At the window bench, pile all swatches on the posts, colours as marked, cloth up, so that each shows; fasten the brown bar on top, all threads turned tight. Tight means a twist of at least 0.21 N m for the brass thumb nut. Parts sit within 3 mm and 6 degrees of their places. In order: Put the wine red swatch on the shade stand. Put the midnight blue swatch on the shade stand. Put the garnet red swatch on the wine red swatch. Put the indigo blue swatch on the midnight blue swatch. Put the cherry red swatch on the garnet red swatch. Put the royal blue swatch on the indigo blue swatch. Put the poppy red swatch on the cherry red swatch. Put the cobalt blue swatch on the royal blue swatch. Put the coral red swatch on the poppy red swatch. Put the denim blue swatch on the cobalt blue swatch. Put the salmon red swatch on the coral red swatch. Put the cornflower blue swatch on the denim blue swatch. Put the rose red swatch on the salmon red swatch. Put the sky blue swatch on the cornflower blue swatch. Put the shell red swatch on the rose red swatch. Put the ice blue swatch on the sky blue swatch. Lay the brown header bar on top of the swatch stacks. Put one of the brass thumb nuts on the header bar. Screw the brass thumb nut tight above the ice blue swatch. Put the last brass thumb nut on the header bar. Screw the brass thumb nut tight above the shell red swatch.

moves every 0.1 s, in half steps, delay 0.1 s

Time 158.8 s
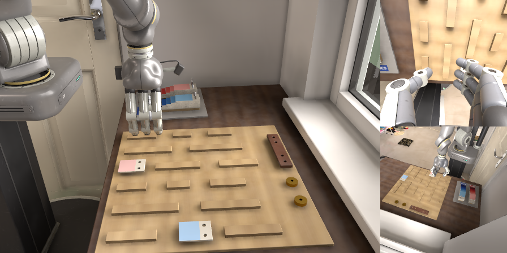C530 R469612448500600500506500400052t500461676i530537678m500536678r470537678e406468462

R463522417e502506465
R469536431
R485542459
R496540487
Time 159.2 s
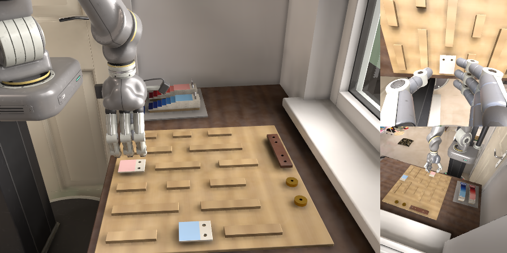C530 R460617430500600499505499400052t500461676i530537678m500536678r470537678e406469454

R500532500
R500524500
R500512500
hold
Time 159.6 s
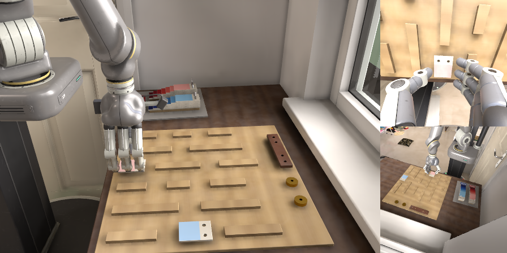C530 R460624428500600499505499400052t500461676i530537678m500536678r470537678e411471449

hold
R500510500
R500520500
R502524501
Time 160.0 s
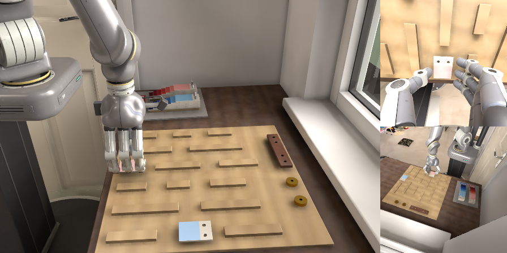C530 R460625428500600498505498400052t500461676i530537678m500536678r470537678e412472448

R500520500500502500500
R500512500
hold
hold
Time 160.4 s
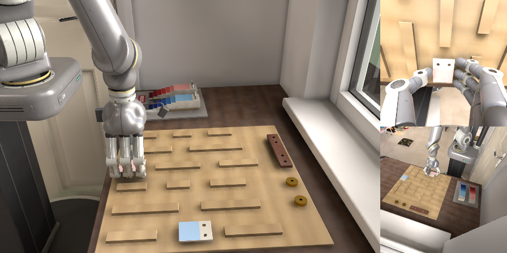C530 R460629428500600499504499400052t500461675i530537678m500536678r470537678e416474445

Rt500504500i500495500m500496500r500495500
hold
Rt500501500i500499500m500499500r500501500
Rt500504500i500499500m500499500r500500499
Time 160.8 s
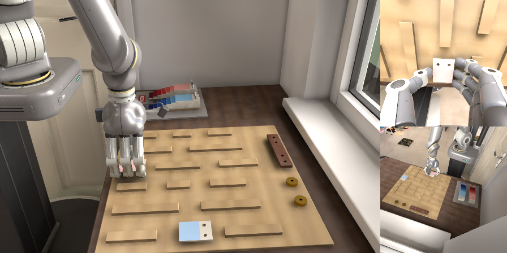C530 R460629428500600499504499400049t500462676i530534678m500534678r470533678e415474445

Rt500506500i500498500m500498500r500499500
Rt500506499
R501498498
R501490498t500506499
R501466503i500497499m500497499r500497499
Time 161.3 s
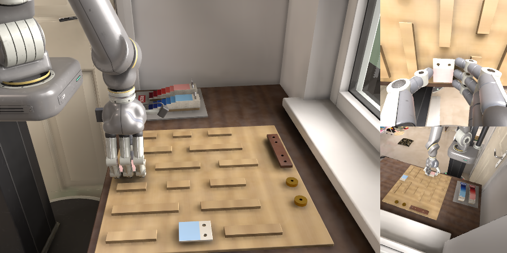C530 R460629428500600499504499400047t500464675i530534678m500534678r470534678e415474445

R501436507m500496499
R507424526
R519430556
R529450581502498501500
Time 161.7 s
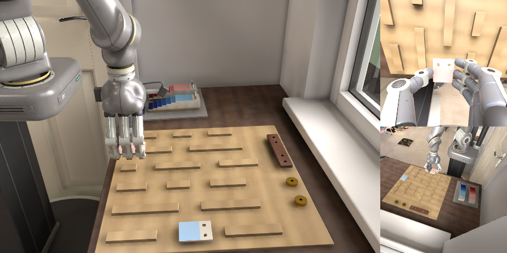C530 R461617430500600498504498400046t500464676i530533678m500533678r470533677e407469455

R532474597
R533492604
R534500606502498501500
R533500608
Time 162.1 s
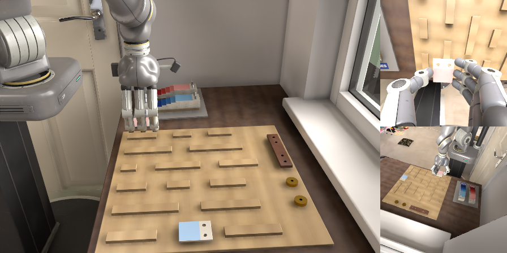C530 R468610453500600498505498400046t500464676i530533678m500533678r470533677e403467464

R534500606
R534500606
R534500606503498499500e538510499
R534500606e544512497
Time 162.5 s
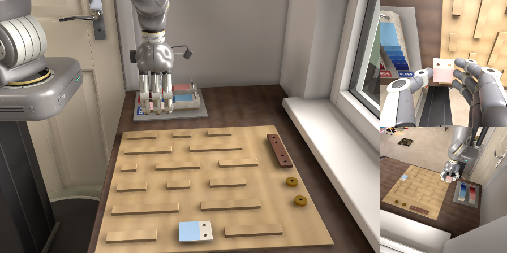C530 R476610477499600498506498400046t500464676i530533678m500533678r470533677e409468466

R533500604
R532500605
R534500606503498499500
R534500606
